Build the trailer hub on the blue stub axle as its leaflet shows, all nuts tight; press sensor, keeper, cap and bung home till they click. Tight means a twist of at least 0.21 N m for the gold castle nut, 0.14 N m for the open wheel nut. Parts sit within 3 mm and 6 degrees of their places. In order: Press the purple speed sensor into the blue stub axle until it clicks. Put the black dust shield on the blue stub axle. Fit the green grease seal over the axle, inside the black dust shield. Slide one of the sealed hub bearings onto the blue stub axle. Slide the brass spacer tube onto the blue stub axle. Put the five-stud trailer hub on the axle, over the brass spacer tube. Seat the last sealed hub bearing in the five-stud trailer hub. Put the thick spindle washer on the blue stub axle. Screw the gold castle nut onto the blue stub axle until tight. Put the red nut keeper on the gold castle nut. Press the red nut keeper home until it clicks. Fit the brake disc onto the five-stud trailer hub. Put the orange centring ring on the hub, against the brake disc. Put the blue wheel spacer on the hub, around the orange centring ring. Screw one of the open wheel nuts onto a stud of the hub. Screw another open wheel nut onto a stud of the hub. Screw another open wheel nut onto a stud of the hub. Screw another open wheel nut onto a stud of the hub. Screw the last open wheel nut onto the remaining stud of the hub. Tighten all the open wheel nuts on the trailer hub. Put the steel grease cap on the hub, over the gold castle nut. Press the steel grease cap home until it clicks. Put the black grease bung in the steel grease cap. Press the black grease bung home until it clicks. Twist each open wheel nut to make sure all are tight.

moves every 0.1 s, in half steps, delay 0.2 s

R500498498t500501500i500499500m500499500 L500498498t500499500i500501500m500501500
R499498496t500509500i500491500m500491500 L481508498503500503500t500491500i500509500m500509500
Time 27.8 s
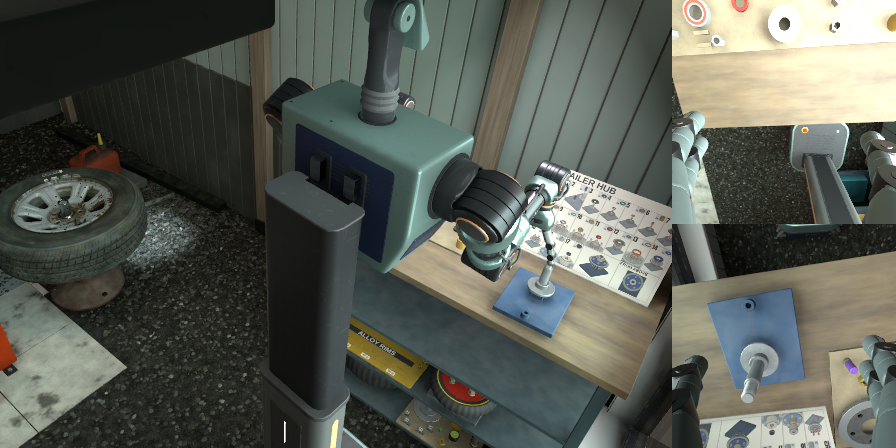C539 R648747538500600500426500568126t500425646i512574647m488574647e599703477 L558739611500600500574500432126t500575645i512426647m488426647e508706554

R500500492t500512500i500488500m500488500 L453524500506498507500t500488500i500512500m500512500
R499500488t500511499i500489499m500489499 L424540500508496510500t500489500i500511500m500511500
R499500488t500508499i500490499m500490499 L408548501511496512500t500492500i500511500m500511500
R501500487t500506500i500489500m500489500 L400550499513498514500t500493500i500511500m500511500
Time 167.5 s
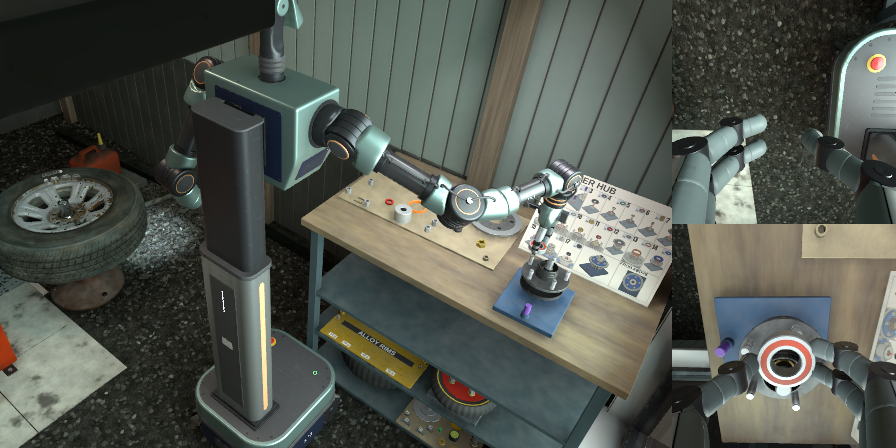C539 R666755550500600500554500584041t500471645i512529647m488530647e592703519 L416865636489599506574512433030t500524645i512477647m488477647e397742594

hold
hold
hold
hold
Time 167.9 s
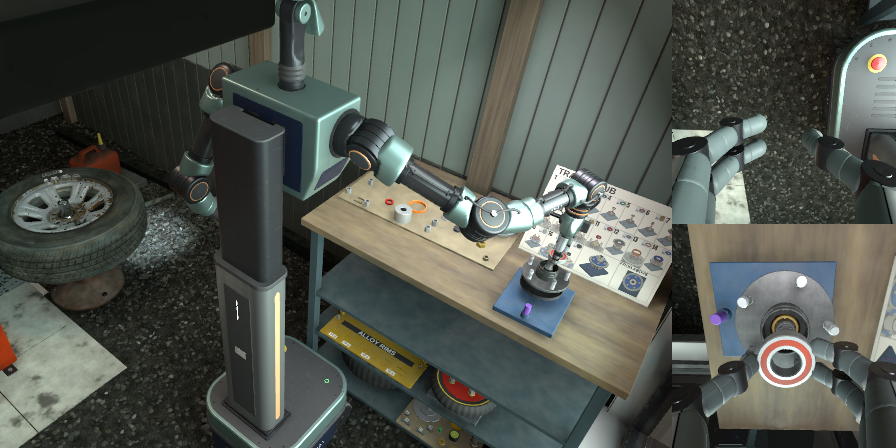C539 R674755543500600500554500584041t500471645i512529647m488530647e601703512 L424865630489599507574512433030t500524645i512477647m488477647e406742588

hold
hold
hold
hold
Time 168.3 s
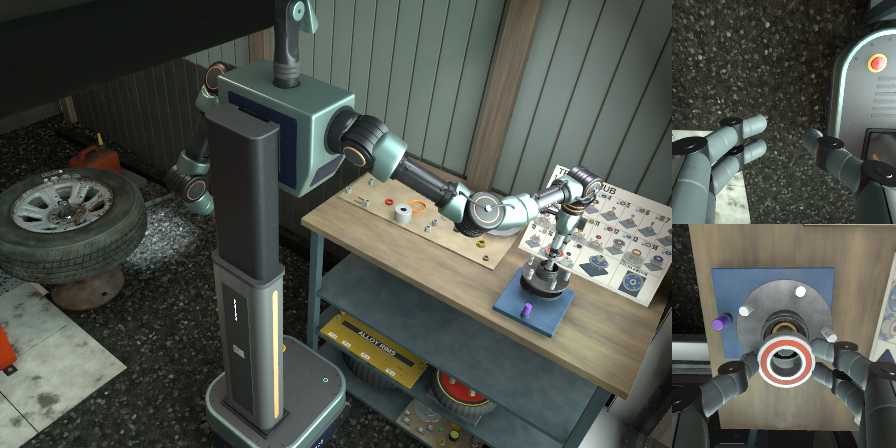C539 R673754544500600500554500584041t500471645i512529647m488530647e600703513 L423865631489599506574512433030t500524645i512477647m488477647e405742588

hold
hold
R492504500500504500500
R488510503500506500500
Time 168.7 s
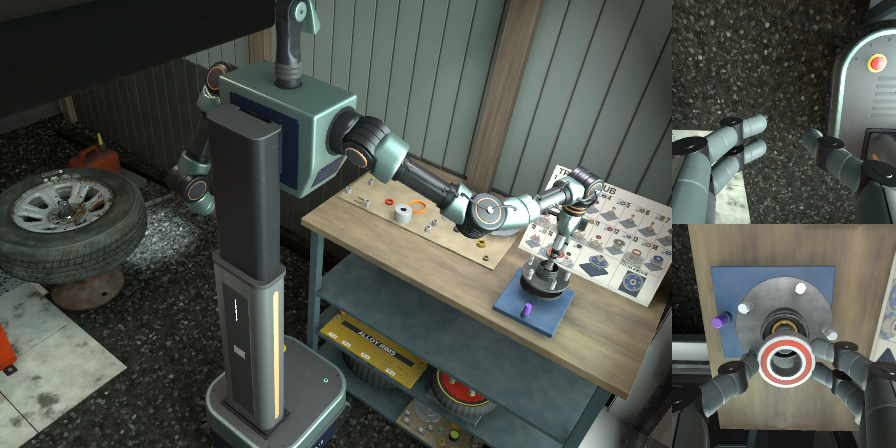C539 R673754544500600500554500584041t500471645i512529647m488530647e600703513 L423865630489599506574512433030t500524645i512477647m488477647e405742588

hold
R494498501
hold
hold
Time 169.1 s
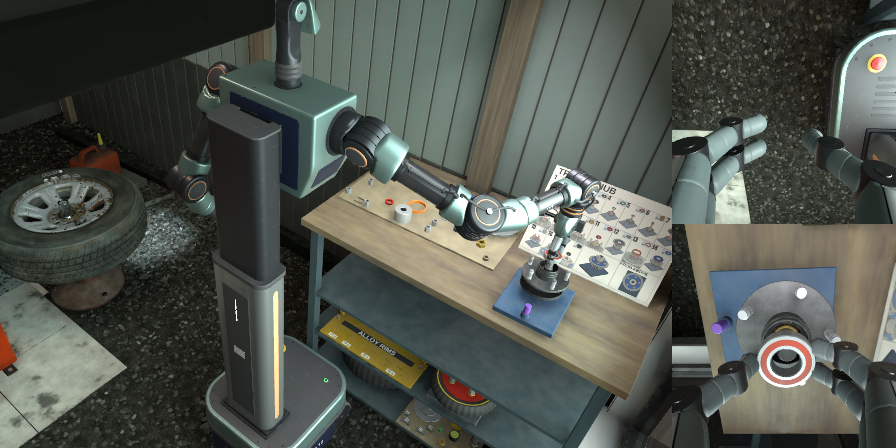C539 R672756544500600500556500583041t500471645i512529647m488530647e600703512 L424865630489599506574512433030t500524645i512477647m488477647e405742588

hold
hold
R500512500500500498500
R500528500499500496500
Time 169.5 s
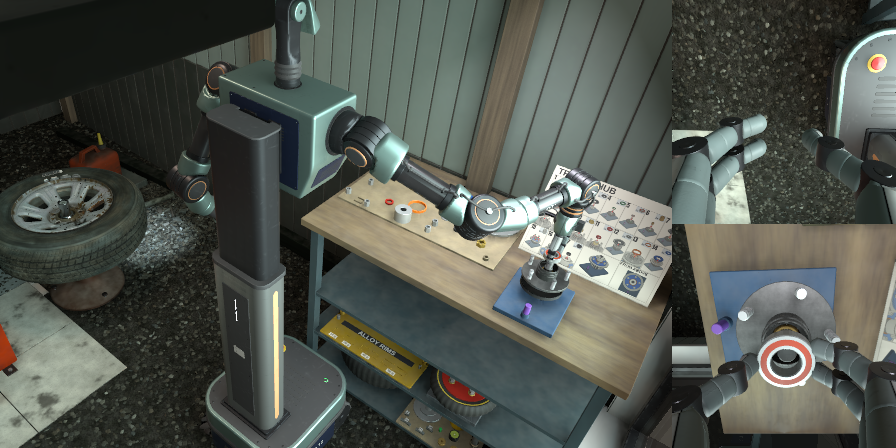C539 R672756544500600500556500583041t500471645i512529647m488530647e600703512 L423865630489599506574512433030t500524645i512477647m488477647e405742588

R498534498
R498530498
R498522498
R496514501
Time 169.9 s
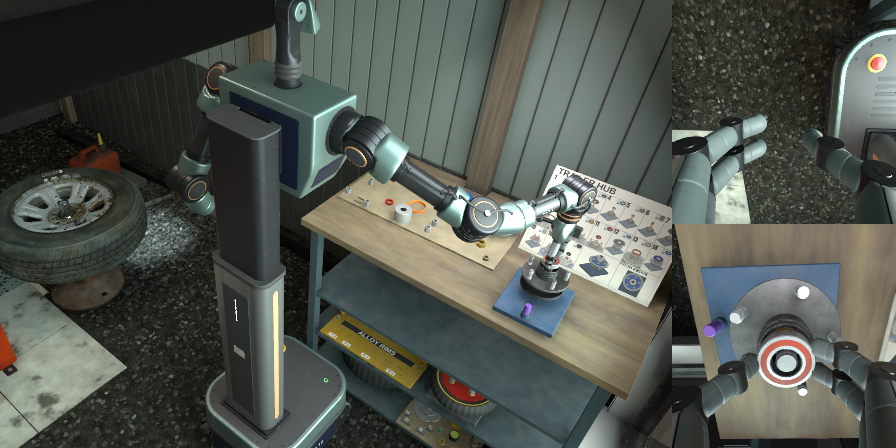C539 R672762544501600500556500583041t500471645i512529647m488530647e599705512 L424865630489599506574512433030t500524645i512477647m488477647e405742588

R496504501
hold
R498498498
hold
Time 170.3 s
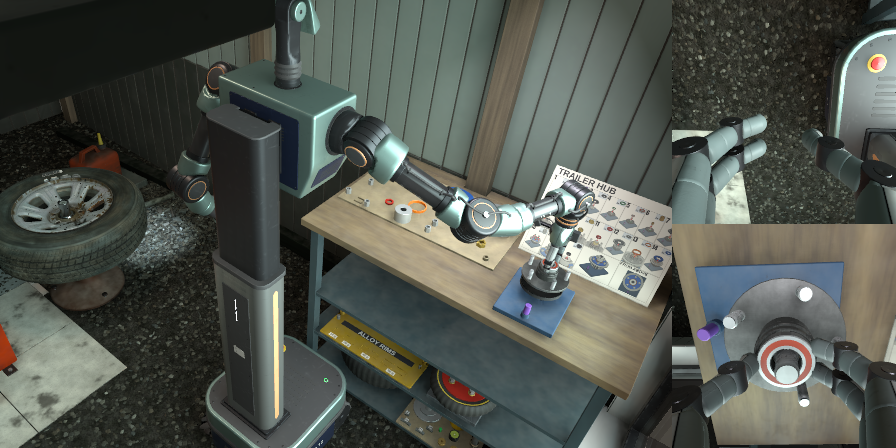C539 R672765544501600500556499583041t500471645i512529646m488530647e598707513 L423865630489599506574512433030t500524645i512477647m488477647e405742588

Rt500513497i500489498m500488498
Rt500504499i500496499m500496499
Rt500499500i500501500m500501500
Rt500498500i500502500m500502500
Rt500497500i500503500m500503500
Rt500496500i500504500m500504500
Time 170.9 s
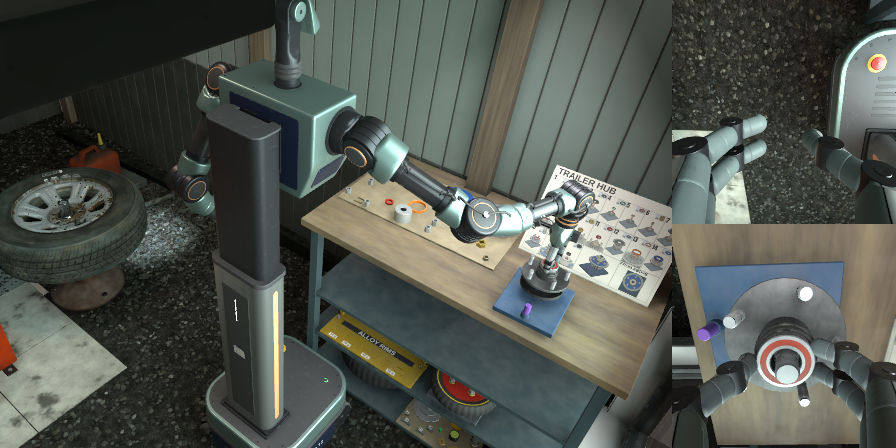C539 R672765544501600500556499583044t500469646i512531647m488531647e598707513 L423865630489599506574512433030t500524645i512477647m488477647e405742588

Rt500493500i500508500m500507500
Ri500506500m500505500
Ri500503500
hold
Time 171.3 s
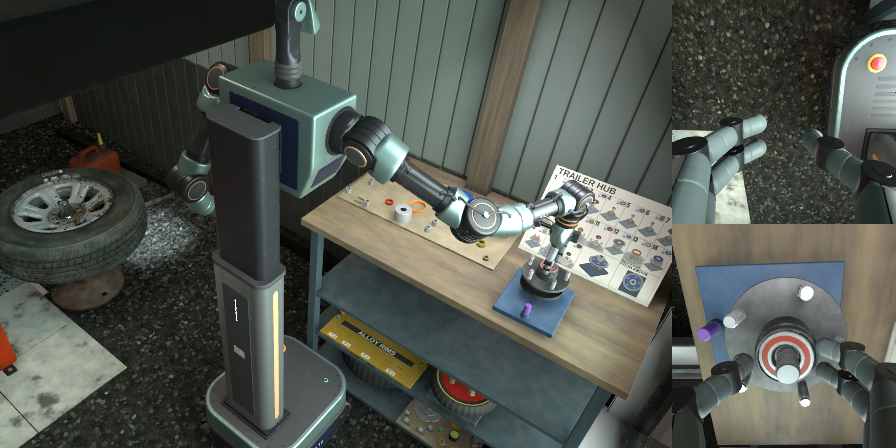C539 R672765544501600500556500583055t500464646i512536647m488536647e598707513 L424865630489599506574512433030t500524645i512477647m488477647e405742588

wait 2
R498494500
R498482500
R498470500
R496474499
R496488499
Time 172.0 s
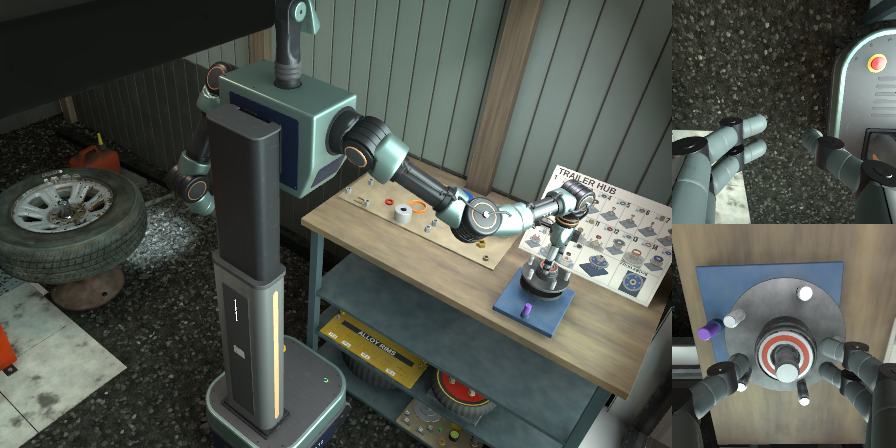C539 R672764544501600500556500583059t500462646i512538647m488538647e599707513 L423865630489599506574512433030t500524645i512477647m488477647e405742588

hold
hold
hold
hold
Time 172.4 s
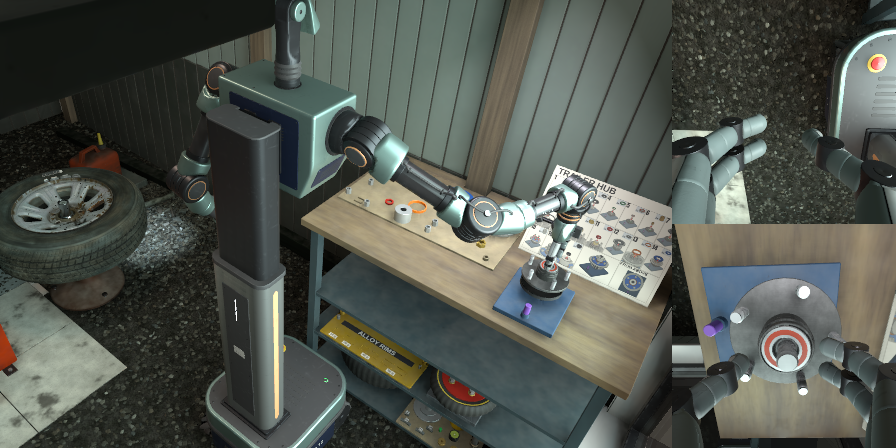C539 R672761544501600500556499583059t500462646i512538647m488538647e599705512 L423865630489599506574512433030t500524645i512477647m488477647e405742588

R496496501
hold
R496496501
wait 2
R496496501500520498500
R496496501498540498500
R498498500497554497500
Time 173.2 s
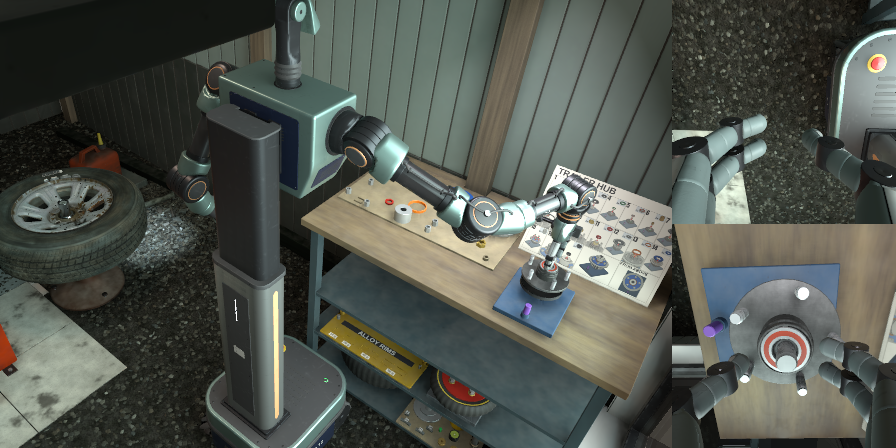C539 R672761544501600500556499583059t500462646i512538647m488538647e599705512 L423865630489599506574512433030t500524645i512477647m488477647e405742588

R498498500497562497500
R498498500499566496500
R496496501499568496500
R498498500499568496500
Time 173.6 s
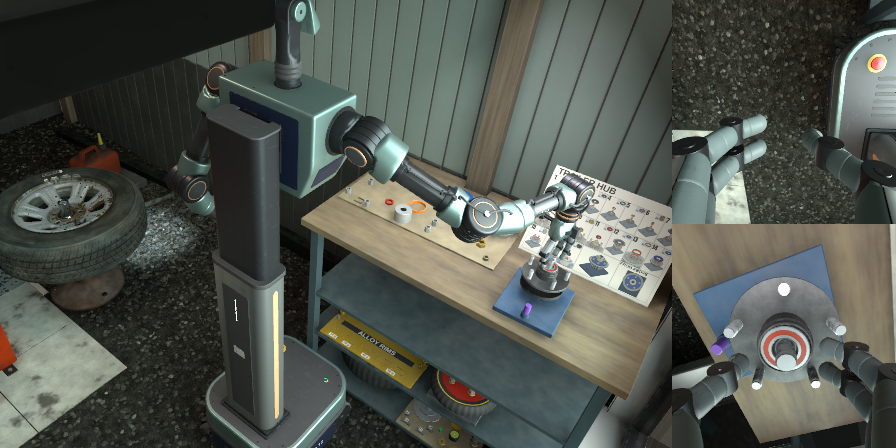C539 R672761544503600497582499557059t500462646i512538647m488538647e599706512 L423865630489599506574512433030t500524645i512477647m488477647e405742588

R498498500497566497500
R498496502498566498500
R498496500497568497500
R498498500499568496500
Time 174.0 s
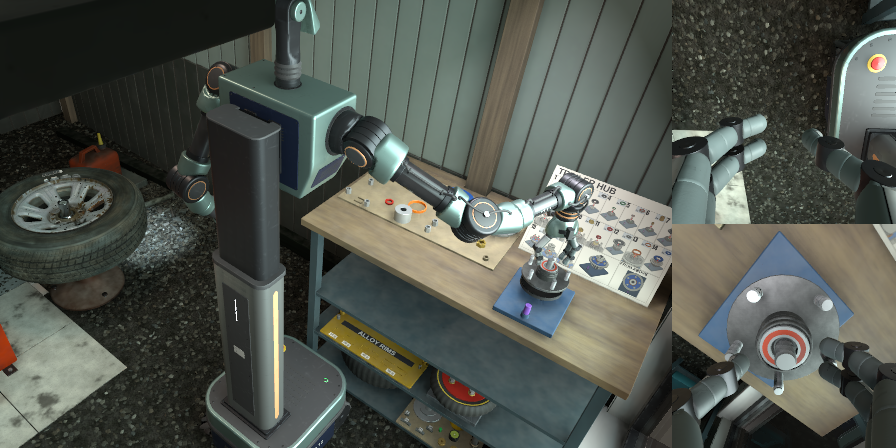C539 R672761544503600495599497513059t500462646i512538647m488538647e599707514 L423865630489599506574512433030t500524645i512477647m488477647e405742588

R496498501499566496500
R496496501499566496500
R498496500497566497500
R498496500497566497500
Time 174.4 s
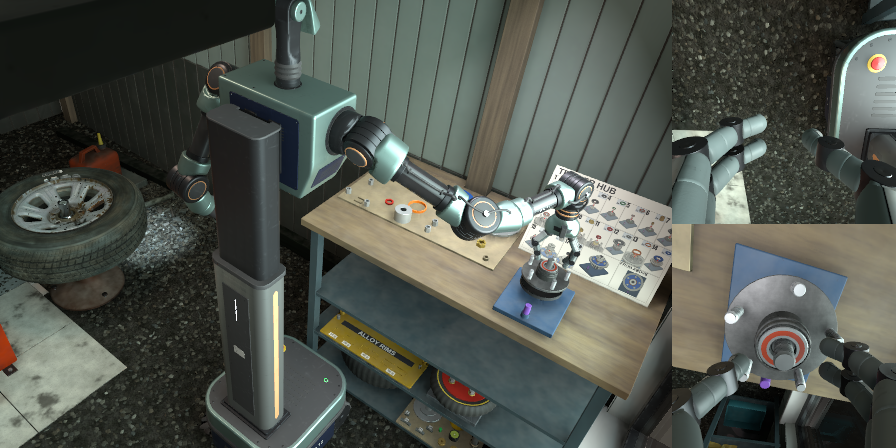C539 R673761545502600492593495464059t500462646i512538647m488538647e599707516 L423865630489599506574512433030t500524645i512477647m488477647e405742588

R498498500497568497500
R498498500497568497500
R498496500500566498500
R498496498499566496500
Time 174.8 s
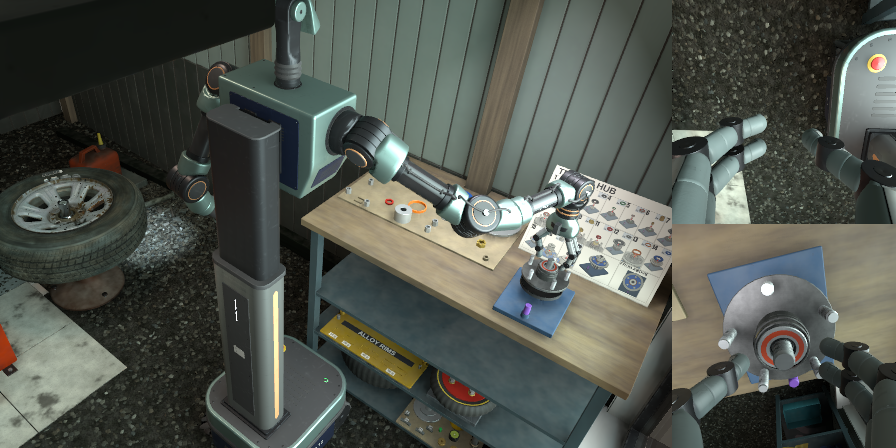C539 R673761545500599490566492425059t500462646i512538647m488538647e600708519 L423865630489599506574512433030t500524645i512477647m488477647e405742588

R498496500497566497500
R498498500497566497500
R498498500497568497500
R498498498499566496500
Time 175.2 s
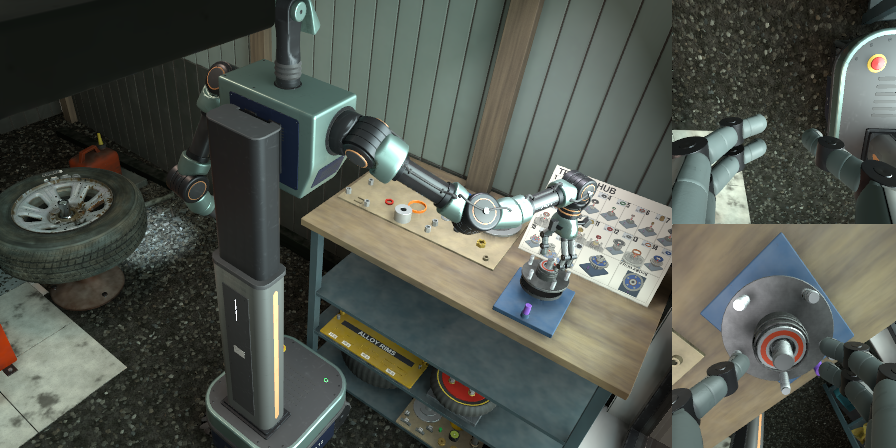C539 R673761545497599489523490403059t500462646i512538647m488538647e600708522 L423865630489599506574512433030t500524645i512477647m488477647e405742588

R498496498499566496500
R498496498497568497500
R496496501498564498500
R498496500500556498500
